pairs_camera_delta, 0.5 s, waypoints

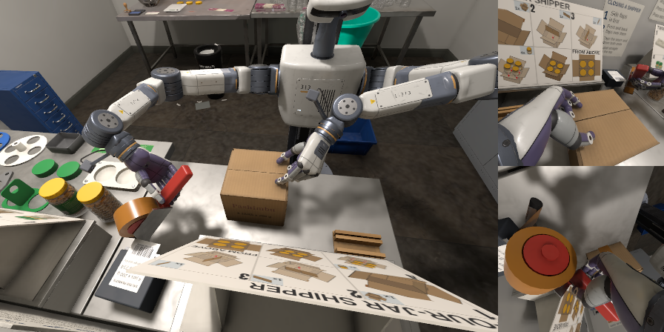R -210 82 557, 59 72 -36, 34 18 92, 15, tips 18 35 123, 20 66 126, 4 64 125, -12 60 122, -27 60 109. L 85 12 603, -66 40 63, 15 -75 64, 35, tips 18 -12 124, 16 -82 125, 6 -43 73, -10 -41 65, -21 -39 59. Base. Camera 635, -5 -64 -76

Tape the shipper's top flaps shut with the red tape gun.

R: position x=-9 y=-1 z=-42 rotation rx=-2.9 ry=+19.8 rz=+6.6 grip=-15 thumb thumb_x=-7 thumb_y=+25 thumb_z=-11 index index_x=+0 index_y=-23 index_z=-9 middle middle_x=+0 middle_y=-7 middle_z=-4 ring ring_x=+0 ring_y=-3 ring_z=-1 little little_x=+0 little_y=+0 little_z=+0 | L: position x=-1 y=+3 z=+2 rotation rx=+0.1 ry=+0.2 rz=-0.2 grip=+2 thumb thumb_x=-2 thumb_y=+1 thumb_z=+0 index index_x=-1 index_y=-1 index_z=+0 middle middle_x=+0 middle_y=+0 middle_z=+0 ring ring_x=+0 ring_y=+0 ring_z=+0 little little_x=+0 little_y=+0 little_z=+0 | base forward=+0 left=+0 turn_left=+0.0
